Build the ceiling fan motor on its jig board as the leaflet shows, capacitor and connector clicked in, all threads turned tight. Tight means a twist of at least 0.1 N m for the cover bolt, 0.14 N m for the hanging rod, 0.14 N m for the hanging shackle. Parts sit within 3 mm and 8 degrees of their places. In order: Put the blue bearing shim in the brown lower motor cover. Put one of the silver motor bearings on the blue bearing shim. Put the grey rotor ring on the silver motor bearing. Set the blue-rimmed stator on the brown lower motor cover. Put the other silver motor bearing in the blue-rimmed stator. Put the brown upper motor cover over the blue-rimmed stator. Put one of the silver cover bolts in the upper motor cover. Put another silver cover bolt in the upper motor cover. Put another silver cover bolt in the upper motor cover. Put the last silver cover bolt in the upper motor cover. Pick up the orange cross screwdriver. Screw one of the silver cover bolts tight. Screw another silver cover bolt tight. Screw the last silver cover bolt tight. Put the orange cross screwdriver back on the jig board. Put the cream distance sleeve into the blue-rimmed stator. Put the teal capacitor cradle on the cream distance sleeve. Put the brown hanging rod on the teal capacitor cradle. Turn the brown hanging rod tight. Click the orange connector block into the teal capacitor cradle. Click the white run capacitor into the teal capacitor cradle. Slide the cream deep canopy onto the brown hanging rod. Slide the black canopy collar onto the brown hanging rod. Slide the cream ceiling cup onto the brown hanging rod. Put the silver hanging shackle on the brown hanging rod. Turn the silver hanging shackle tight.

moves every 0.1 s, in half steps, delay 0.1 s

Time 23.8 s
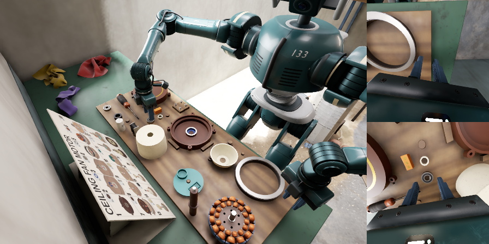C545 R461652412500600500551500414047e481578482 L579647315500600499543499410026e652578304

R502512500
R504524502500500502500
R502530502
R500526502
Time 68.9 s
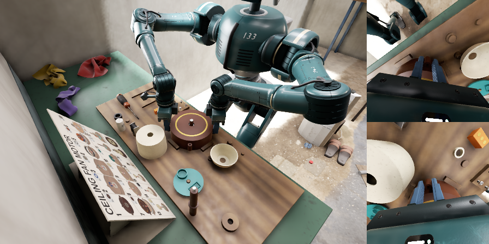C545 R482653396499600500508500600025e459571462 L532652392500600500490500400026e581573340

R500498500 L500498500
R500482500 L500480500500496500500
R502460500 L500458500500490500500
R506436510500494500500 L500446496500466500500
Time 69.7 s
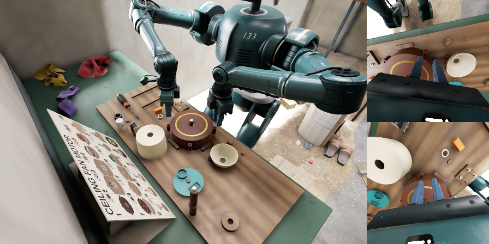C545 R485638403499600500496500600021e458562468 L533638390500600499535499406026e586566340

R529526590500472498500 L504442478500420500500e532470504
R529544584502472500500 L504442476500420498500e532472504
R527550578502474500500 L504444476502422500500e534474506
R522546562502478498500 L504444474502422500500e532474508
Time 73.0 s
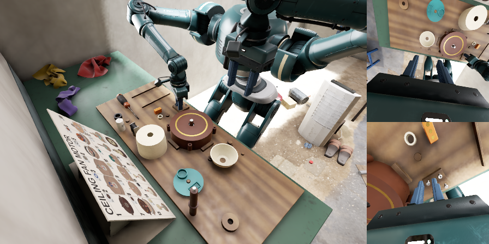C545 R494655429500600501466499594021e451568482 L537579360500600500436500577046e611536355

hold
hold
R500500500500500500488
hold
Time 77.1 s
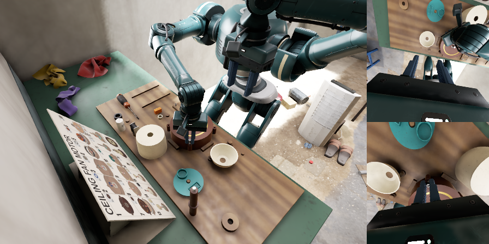C545 R505645369499600500400499509010e479576438 L536579360500600500436500577046e611536355

R500512500
R500512500
R500512500
R500512500
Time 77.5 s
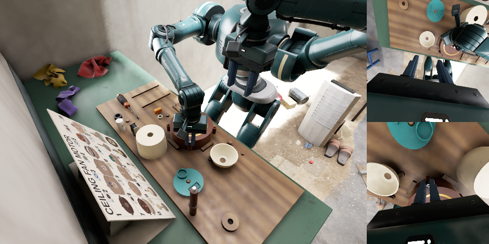C545 R505647369499600500400499509010e479578438 L536579360500600500436500577046e611536355

R500510500
R500506500
hold
hold
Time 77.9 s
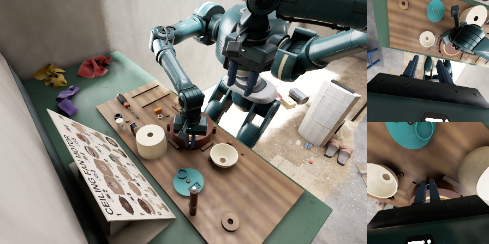C545 R505649369499600500400499509010e479579438 L537579360500600500436500577046e611536355

R500502500500500500509
hold
hold
R500500500
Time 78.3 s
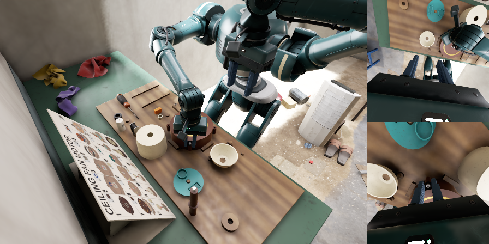C545 R505650369499600500400499509019e479579438 L536579360500600500436500577046e611536355

R500494500
R500472502
R500448510
R498432536500498500500e474448530
R496432566500496500503 L500500500
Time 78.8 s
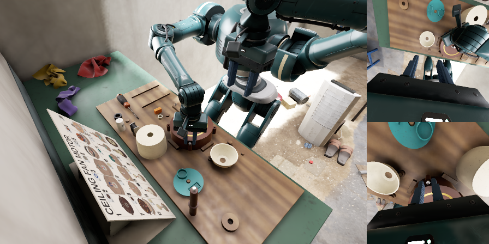C545 R505644369499600500400499509019e478576439 L536579360500600500436500577046e611536355

R495452590
R495476606500496500500
R495496610502496498500
R495506612502496498500
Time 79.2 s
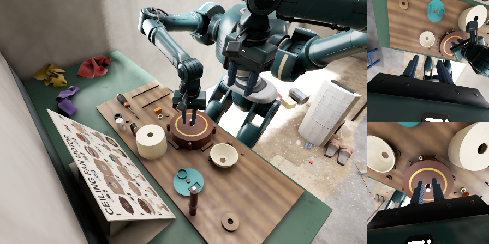C545 R504634386498600499400498506022e468566451 L536579360500600500436500577046e611536355

R493516612
R493524610502498500500
R493530610502496500500
R495534606
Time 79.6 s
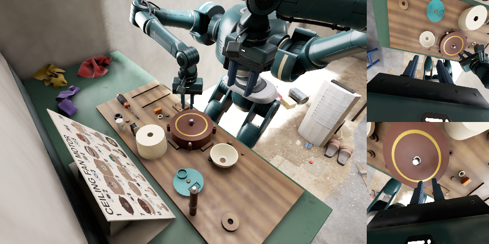C545 R503637410499600499400499504022e457564467 L536579360500600500436500577046e611536355

R495544604502496498500
R497550590e478518560
R497550568502496500500
R498542542
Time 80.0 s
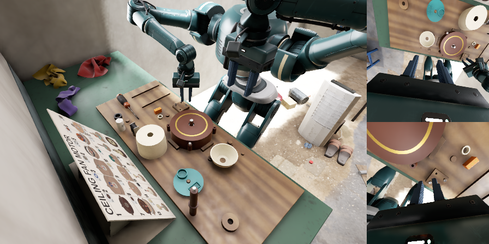C545 R502645431500600499400500501022e451567482 L536579360500600500436500577046e611536355

R500526520
hold
hold
R500502500
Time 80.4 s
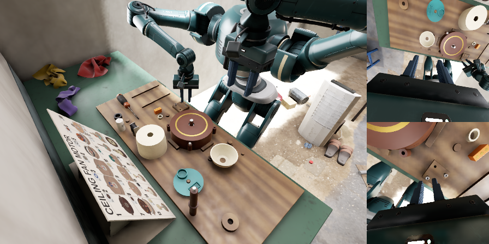C545 R502651436500600500400500500022e450570485 L536579360500600500436500577046e611536355

R500516500
R500530500502500500500
R500530500
R500520498
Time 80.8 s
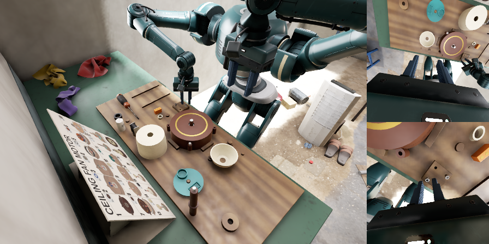C545 R502655436500600501400500500022e450572484 L536579360500600500436500577046e611536355

R500510500
hold
hold
R500500500500500500486
hold
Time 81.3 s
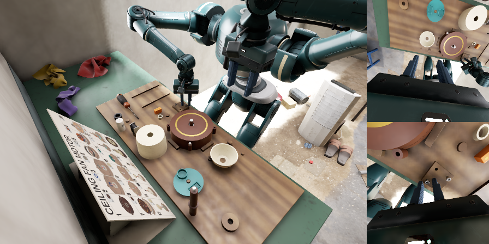C545 R502657436500600501400500500022e450574483 L536579360500600500436500577046e611536355

hold
hold
hold
hold
R500480498
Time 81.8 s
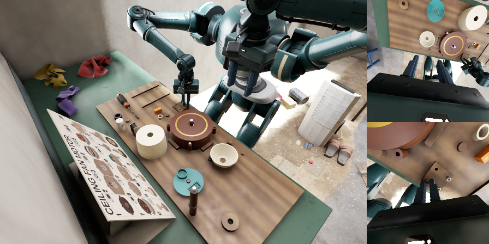C545 R502657436500600501400500500010e450574483 L536579360500600500436500577046e611536355

R502458494
R512442474500504500500
R524440450500508500500e520464456
R529444430500510500500e526462440
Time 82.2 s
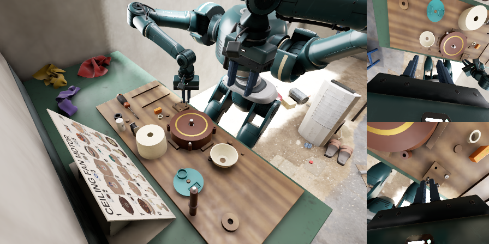C545 R502650434500600500400500501010e451570482 L536579360500600500436500577046e611536355

R531456428500510498500
R524486448500508498500
R514512470
R506516488500502500500
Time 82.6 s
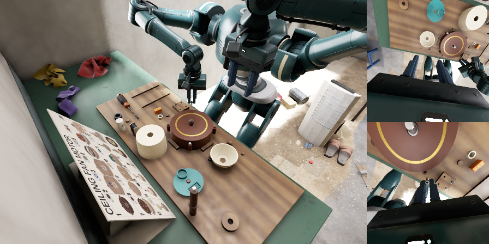C545 R508641421500600501400500508010e456565470 L537579360500600500436500577046e611536355

R502508496
hold
hold
hold
hold
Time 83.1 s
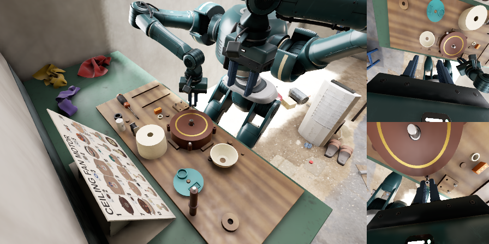C545 R509643419500600501400500509010e457566468 L536579360500600500436500577046e611536355

R500502500498500500500
R500506498
R500510496496500500500
R500512496
R500512498
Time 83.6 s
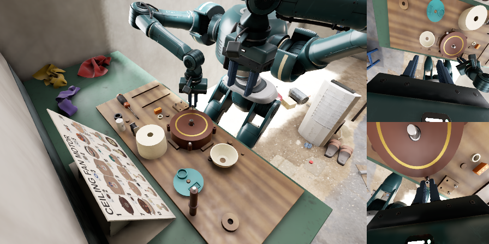C545 R509644419500600499400500509010e456567468 L536579360500600500436500577046e611536355

R500512500
R500512500
R500512500
R500512500
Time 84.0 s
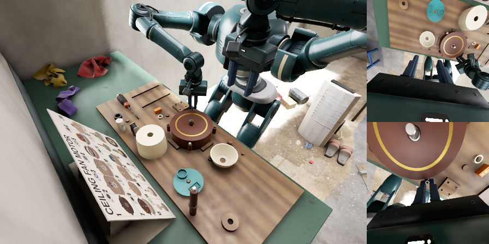C545 R509647418500600498400500508010e456568468 L536579360500600500436500577046e611536355

R500512500
R500512500
R500508500
hold
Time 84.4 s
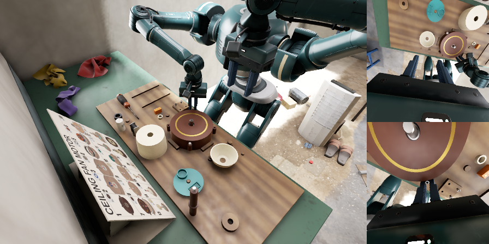C545 R509649419500600498400500509010e456570467 L536579360500600500436500577046e611536355

R500500500
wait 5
R498500500500500500509
hold
hold
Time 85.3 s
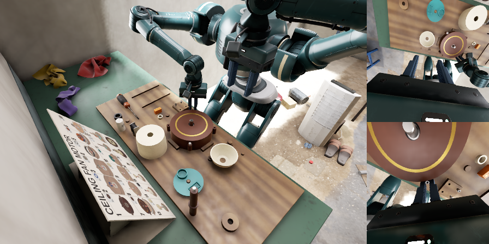C545 R509650419500600498400500508011e456570467 L536579360500600500436500577046e611536355

hold
R500494500500502500500
R498478502500508500500
R494466506500522500500
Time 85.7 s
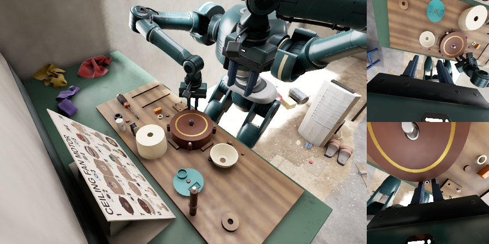C545 R509649419500600498400500509019e456570467 L536579360500600500436500577046e611536355

R486468514502544500500
R476478522502562500503
R466486530502572500500
R464492534500574500500
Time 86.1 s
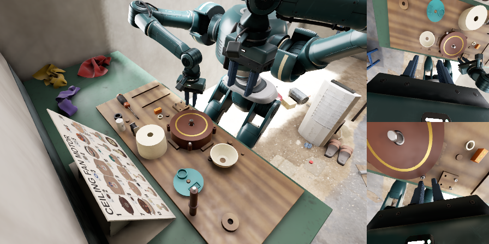C545 R506643421500600499407500537022e455566472 L537579360500600500436500577046e611536355

R462498534500572500500e486490552
R462502534502572500500e488494550
R462508534502572498500e490498550
R464514534502572500500e490506546
